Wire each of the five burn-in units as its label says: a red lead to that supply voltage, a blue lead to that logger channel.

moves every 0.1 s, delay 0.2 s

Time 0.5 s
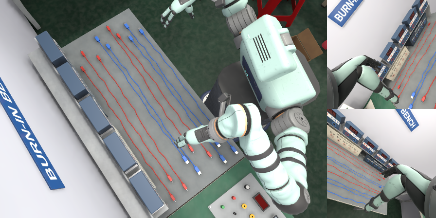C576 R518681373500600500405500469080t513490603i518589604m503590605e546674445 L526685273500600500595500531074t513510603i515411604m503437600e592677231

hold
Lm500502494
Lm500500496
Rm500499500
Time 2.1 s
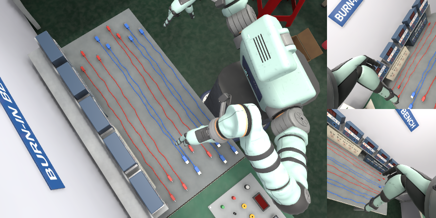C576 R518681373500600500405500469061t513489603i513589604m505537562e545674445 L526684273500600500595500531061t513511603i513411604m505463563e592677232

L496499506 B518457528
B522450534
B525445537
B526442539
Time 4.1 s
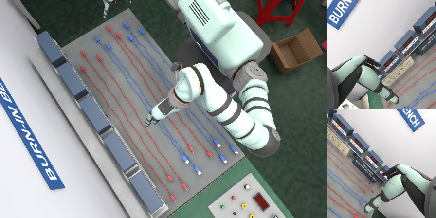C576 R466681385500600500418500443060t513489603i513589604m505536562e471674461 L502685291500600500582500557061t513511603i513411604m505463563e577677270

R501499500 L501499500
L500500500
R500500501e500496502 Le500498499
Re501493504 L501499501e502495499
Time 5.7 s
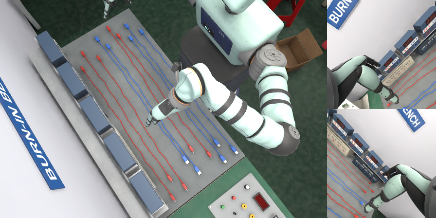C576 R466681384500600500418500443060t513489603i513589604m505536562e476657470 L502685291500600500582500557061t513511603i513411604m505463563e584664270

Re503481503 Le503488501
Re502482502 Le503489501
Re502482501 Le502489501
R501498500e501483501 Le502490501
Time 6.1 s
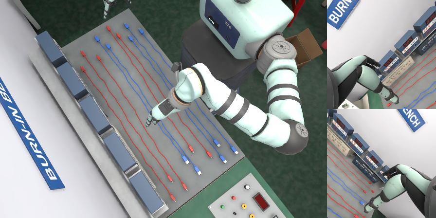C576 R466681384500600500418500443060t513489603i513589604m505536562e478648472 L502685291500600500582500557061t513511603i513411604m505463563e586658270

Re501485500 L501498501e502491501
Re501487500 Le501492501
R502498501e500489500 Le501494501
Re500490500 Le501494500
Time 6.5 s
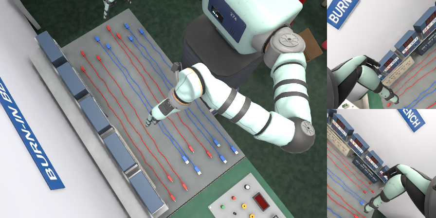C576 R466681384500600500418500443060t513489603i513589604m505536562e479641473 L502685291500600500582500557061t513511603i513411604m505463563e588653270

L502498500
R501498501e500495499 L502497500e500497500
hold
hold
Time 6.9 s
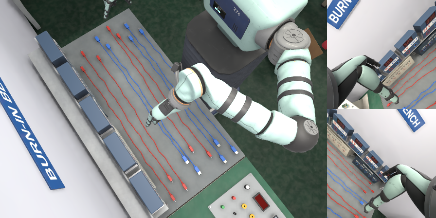C576 R466682384500600500418500443060t513489603i513589604m505536562e479637473 L502685291500600500582500557061t513511603i513411604m505463563e588651271

hold
L501497501
hold
hold
hold
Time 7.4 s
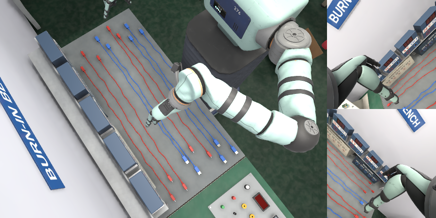C576 R466681384500600500418500443060t513489603i513589604m505536562e479636473 L502685291500600500582500557061t513511603i513411604m505463563e588650271

R503499498499500499500
R506502494497500495500
R511505488493501491500
R517507482490502485500
R523508476487503479500
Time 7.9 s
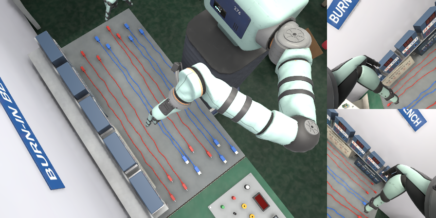C576 R467682383503600498418502443060t513489603i513589604m505536562e479636472 L502685291500600500582500557061t513511603i513411604m505463563e588650271

R528507471484504474500
R533504468481507467500
R536498465479510459500
R535490462478514452500
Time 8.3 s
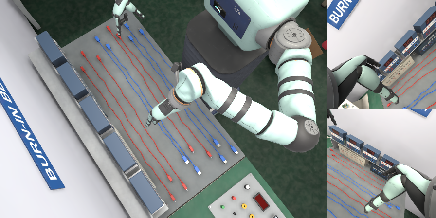C576 R479686370537590476418519445060t513489603i513589604m505536562e475640469 L502685291500600500582500557061t513511603i513411604m505463563e588650271

R529481462478518444500
R519472464478521436500
R502466468479525430500
R481464474480527424500
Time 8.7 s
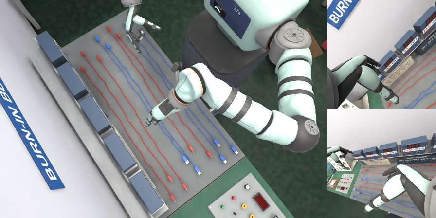C576 R494679352575530441437560450060t513489603i513589604m505536562e469649464 L502685291500600500582500557061t513511603i513411604m505463563e588650271

R462468482480528421500
R456475490479525424500
R456485499478522429500e497549492
R452499507478523431500
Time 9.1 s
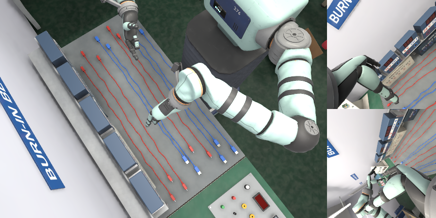C576 R484663342537450422494583444060t513489603i513589604m505536562e465665462 L502685291500600500582500557061t513511603i513411604m505463563e588650271

R449515516479524433500
R448532524481525435500e507548496
R453547531483526438500e510544498
R462558537485528443500e513542499
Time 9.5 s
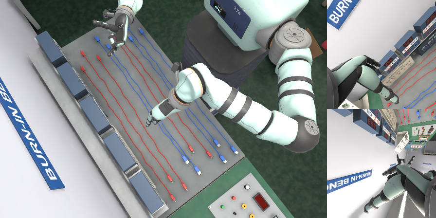C576 R457665346436442450539531413060t513489603i513589604m505536562e465685460 L502685291500600500582500557061t513511603i513411604m505463563e588650271

R473564541487529448500e516543500
R485565543489529453500e519541501
R495563543492528459500e520537502
R503557542495526465500e520532502
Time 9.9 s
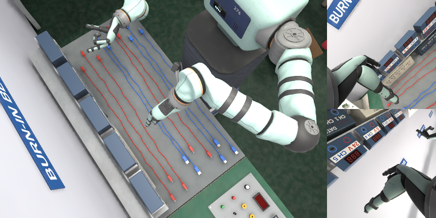C576 R440693364401507492507489401060t513489603i513589604m505536562e471703461 L502685291500600500582500557061t513511603i513411604m505463563e588650271

R509550539497524470500e519528502
R512542536498521475500e518524502
R513533531500518481500e516521502
R512526526501515485500e514517500
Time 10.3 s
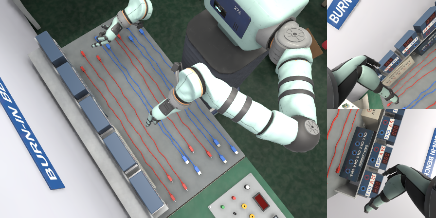C576 R442718382420555524465488407060t513489603i513589604m505536562e479717463 L502685291500600500582500557061t513511603i513411604m505463563e588650271

R510519520501512488500e512512500
R508512515501508492500e508508500
R506506509501505496500e504505499
Re501503498
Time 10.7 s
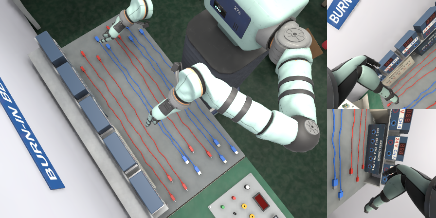C576 R447730393439570538445498416060t513489603i513589604m505536562e486724464 L502684291500600500582500557061t513511603i513411604m505463563e588650271

hold
hold
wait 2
R502497501
hold
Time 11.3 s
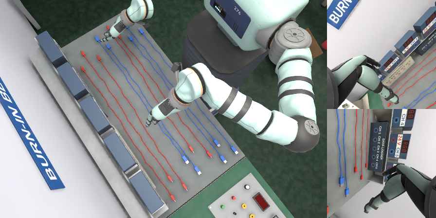C576 R448731394442571541443500418060t513489603i513589604m505536562e487725464 L502685291500600500582500557061t513511603i513411604m505463563e588650271

hold
hold
R495499497498498497500t500505501i500496501 L504506492501510499500t500495501i500504501
R490501494496496494500t500510501i500490501 L508514482502521498500t500490501i500510501
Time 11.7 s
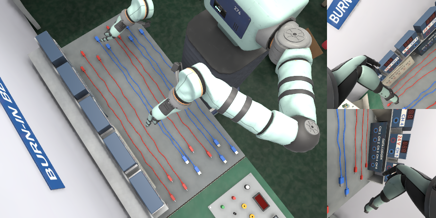C576 R448731395442571541443500418060t513489603i513589604m505536562e487725464 L502685291500600500582500557061t513511603i513411604m505463563e588650271

R486503490496495494500t500512501i500488501 L511523472499524497500t500488501i500512501
R482505487497496496500t500513500i500487500 L514530465494524497500t500487500i500513500
R478508485497497499500t500512500i500487500 L516535460490523497500t500488500i500513500
R476510483498497501500t500512500i500487500 L517539458487522498500t500488500i500513500
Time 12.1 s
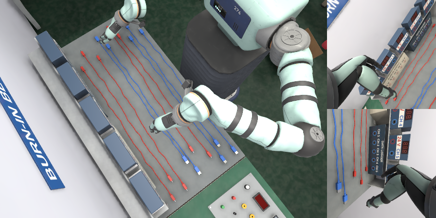C576 R444732392445576535447500415047t513498605i513579605m505536562e485723465 L505691284503600500593497536048t513502605i513420605m505463563e595657268

R473513482499497502500t500513500i500488500 L518541457484520500500t500487500i500512500
R472516480499498503500t500511500i500488500 L518542457482518501500t500488500i500512500
R473519480499499504500t500509500i500495500 L518543457481515502500t500491500i500505500
R475522482499499505500t500504500i500495500 L517544458481513504500t500496500i500505500
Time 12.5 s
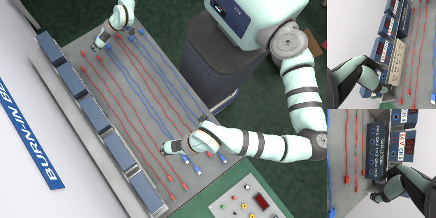C576 R432738383444577531451498413022t513514605i513563605m505536562e481721461 L513710262502597477600498501023t513486605i513437605m505463563e607667266

R479525485500500505500t500503500 L516546459481509505500t500497500
R483526488501501505500t500503499i500495499 L514548461481506505500t500496499i500505499m500500499
R487525490501501505500t501520494i502480493m500500498 L509550464482502506500t501480494i502520493m500500497
R490524493501501504500t500504499i500496499m500501500 L504550468483498506500t500496499i500504499m500500499
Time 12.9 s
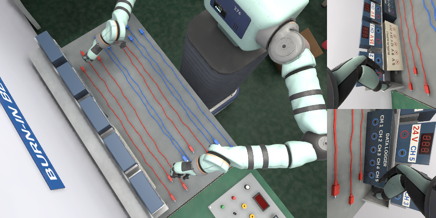C576 R421749375439573531451495413013t513520605i513557605m505536562e480722454 L519731242491587452599502484014t513479605i513443605m505463563e616676267

R493522494501502504500t501516495i502486495m500500499 L497548476487492504500t501484495i502514495m500500499
R494519495501503504500t499491503i498511504m500500501 L491543485490488503500t499509503i498489504m500500501
R495516497501503503500i499510503m500500501 L488536491492483502500
R496513498501504503500 L488529495493479501500m500500501
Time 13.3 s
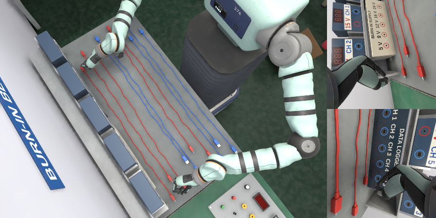C576 R416759372436568534448494415000t513533601i514544602m505537561e481725447 L520753228489574434599505489000t513467601i514456602m505463561e616694270

R497509498500504502500t500495501 L490521498493476500500
R499505499500503501500 L492513500493475499500i500498500
R500501500e498498494 L494505501495483500500
R500499501500501500500
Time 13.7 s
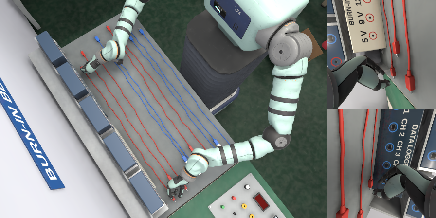C576 R414765370435566539444493418010t512523605i513556605m505537562e483727441 L517765225511567427598505519010t512477605i513445606m505463562e605715278

hold
L500497502500499500500
hold
hold
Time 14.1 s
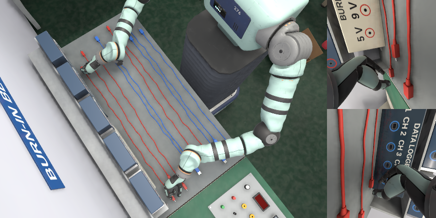C576 R414765370436566540443493418011t513523605i513556605m505537562e483727440 L516766225519565426595506529011t512477605i513444606m505463562e600720282

hold
L500498501
L500497501
R500499501 L500496502
hold
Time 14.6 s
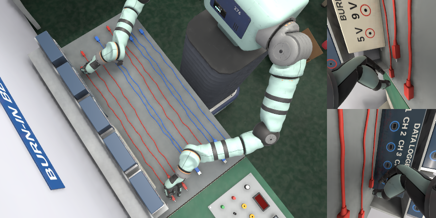C576 R414765370436566540443493418011t513523605i513556605m505537562e483727440 L516766225519565426595505530011t512477605i513444606m505463562e599720282

L501498501
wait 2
R494500498
R488502495 L500499501
R491504496 L497502499
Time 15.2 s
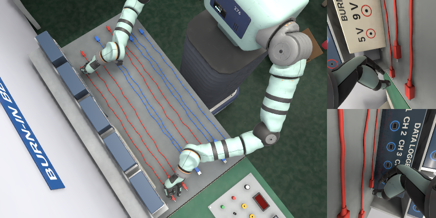C576 R414766370436566540443493418011t513523605i513556605m505537562e483726440 L515765226519565426595505530011t512477605i513444606m505463562e599720282

R497506499 L494506498
R500507501 L494508499
R501507501t500504500i500497500 L496508500t500496500i500504500
R501505501t500506500i500495500 L499507500t500493500i500506500
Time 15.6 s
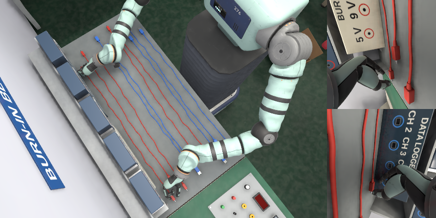C576 R410768369436566540443493418011t513523605i513556605m505537562e482725437 L515767225520565426595505530011t512477605i513444606m505463562e597721283

R500503501i500495500 L500505501
R501502501t500505500i500494500 Lt500494500i500506500
Rt500505500i500494500 L500500501t500499500
Rt500502499i500497499 Lt501495498i501506498
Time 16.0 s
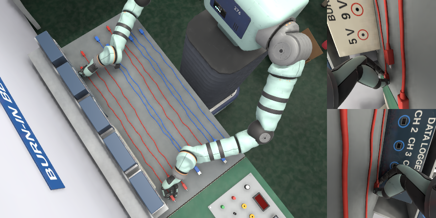C576 R410771369436566540443493418005t513527605i513552606m505537562e482726436 L513771225519565426595505530004t512472605i513448606m505463562e595722284

R500499500t501505498i501494497m500500499 Lt502491496i502509496m500500498
Rt501509497i502490496m500500497 Lt502487495i502511495m500500497
Rt501511496i502489496 Lt502488496i502510496
R501499501m500500497 Lm500500497
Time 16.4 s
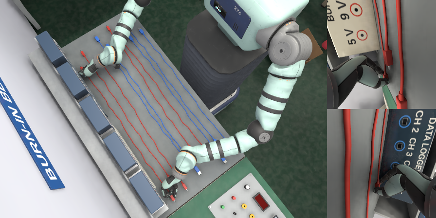C576 R410771369436566540443493418002t512528605i513550606m505537562e483726436 L513771225519565426595505530002t512472605i513451605m505463562e594722284

Rm500500497
Lm500500497
R502491502500498499500m500500497 L503491501504504499500
R504479504502496498500t502509497i501491497 L507479503509510497500t502490497i501509497m500500498
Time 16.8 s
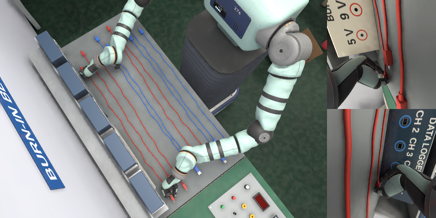C576 R410772369436566540443493418001t512529604i513549605m505537559e483726436 L513771225519565426595505530002t512471604i514451605m505463558e594722284

R509466505503495498500m500500498 L510472508511517495500m500500498
R514457503502493497500i501492497m500500498e490488519 L511471514511522495500i501508497m500500498e528459474
R523453497502487497500t501509498m500500498e488485520 L512475519511525494500t502491497m500500498e525456477
R534453489502480497500m500500498e489484519 L511482521510527494500m500500498e519458482
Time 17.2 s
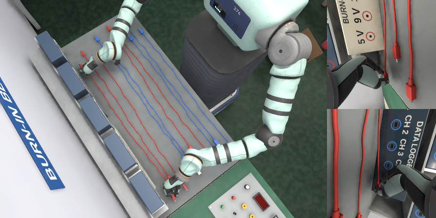C576 R412764370435566538447497415001t513529604i513549605m505537556e481725441 L515765226512571431599499516002t513471604i514451605m505463556e602715278

R541457483502475497500e489482516 L508488521508528494500
R545462479503473497500 L507491521506526495500
R546467475503472497500 L506493520505524496500
R545471472502472497500 L504494520504523497500
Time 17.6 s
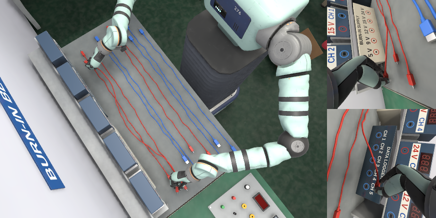C576 R426745365430568521472501404001t512529605i513549605m506537554e476718450 L518758235493580440597490476002t513471604i514451605m505463554e611697270

R543476468502472497500 L501495519503522498500
R541480463502472497500 L498497519502521499500
R538485457502473497500 L494499517501520500500
R535491452501474498500 L490500516500519501500
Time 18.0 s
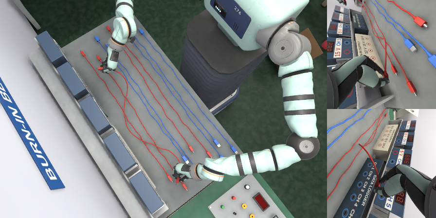C576 R445733351429570494514506401001t512529605i513549605m506537553e471710449 L519756243478583449582488444002t513471604i514451605m505463553e613689268

R530497448501476498500 L487503514499518504500
R524501446500478498500 L485505511498517508500
R517503449498483498500 L481507507498515511500
R509504454496488498500 L476508502498513514500
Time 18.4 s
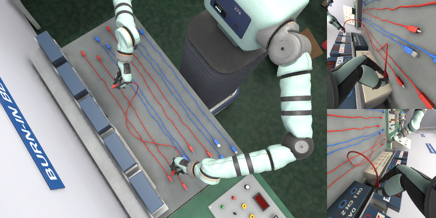C576 R460729330438573471550508414001t512529605i513549605m506537553e468705434 L515757250463583458563489423002t513471604i514451605m505463553e610694269

R499505463495493498500 L476507497498509514500
R489505472495498499500t502509497i501493498m500501499 L478506493498503511500
R487504481497501499500 L483504493498500507500
R489502488498501500500 L488501495498500504500
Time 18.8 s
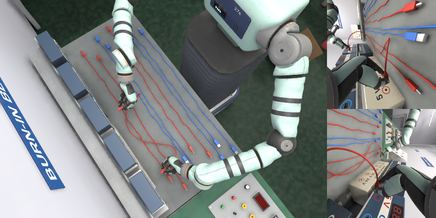C576 R464732309447573457566503425001t512529605i513549605m506537553e471704417 L504760251441573465548498413002t513471604i514451605m505463553e604707274

R494500494 L493499497499500502500
hold
hold
hold
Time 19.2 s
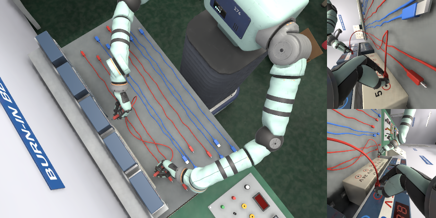C576 R460734303447572455565500424002t513529604i513550605m506538552e473703412 L498762248435568465548500412002t513471604i514451605m505463553e597712277

R499499502499500500500
R498499502498497502500 L499498500499503502500
R497499502497494504500 L497498499498506503500
R497499501497495502500 L497498500498505502500
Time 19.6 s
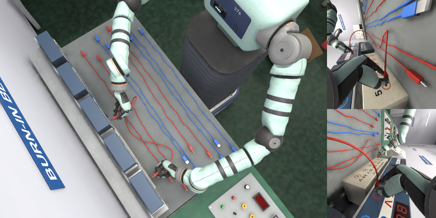C576 R459734303447572454566500425002t513529604i513550605m506538552e473704412 L498762248435567465548500412002t513471604i514451605m505463553e597712277

R498498501 L499498500
R499498500 L499498500
R498498499 L498498500
R497498499 L497498499
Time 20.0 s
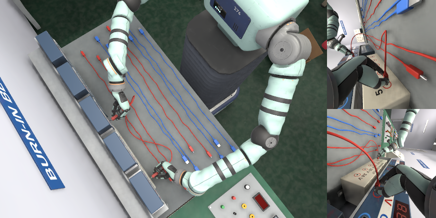C576 R458734302448569449570500428002t513529604i513550605m506538552e473704413 L497762247431565467543500409002t513471604i514451605m505463553e594712278

R497498499 L497498499
L498498500
hold
hold
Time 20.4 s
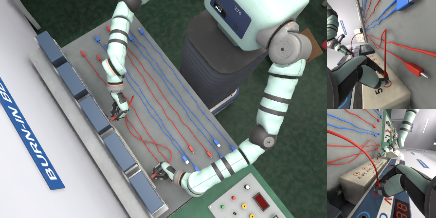C576 R457734302448569449570500428001t514530604i513550605m506538552e473704411 L496762246431565468542500409002t513471604i514451605m505463553e592712278

hold
R498499500t501515494i503485494m500500501 L498499500t501484494i502515494
R497499499t502525488i505475488 L497499499t503474488i505524488m500500501
R496500499t503529485i506471484 L496499498t504470485i506528485
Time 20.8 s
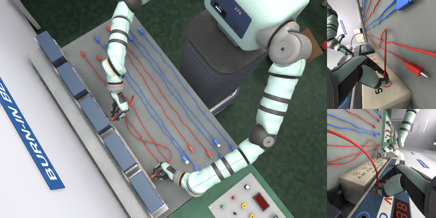C576 R457734302448569449570500428001t514530604i513550605m506538552e473703411 L496762246431565467542500409002t514471604i514451605m505463553e592712278

R495500498 L495499497t503471485m500499500
R494500497 L494499497t502472486i506529484
R493500497t502527486m500500499 L494500496m500500499
R492501497 L493501496
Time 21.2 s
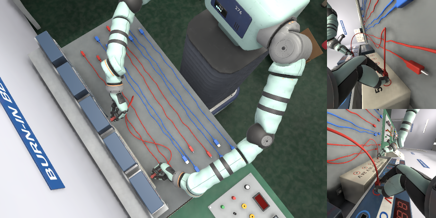C576 R456734301448569449570500428000t515532603i513550605m506538553e474703410 L495762246431565468542500409000t515468603i513450605m505462554e589712279

R492501497 L493501496
R492501497 L493500496
R491502497 L493500496
Rt498526487 L493501496t498475487
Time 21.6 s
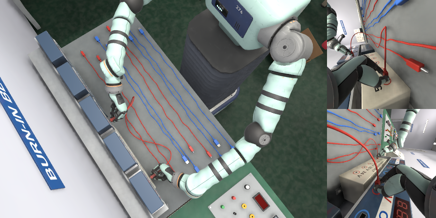C576 R456733300448569449570500429000t517532603i513550605m506538552e474703409 L494762245431565468542500409000t517467603i513450605m505462553e587712279

hold
hold
R496502500t497519491i505477489 L497501499t496481492i504524489
R499502502t498507498i501492498 L500501501t498494498i501509498
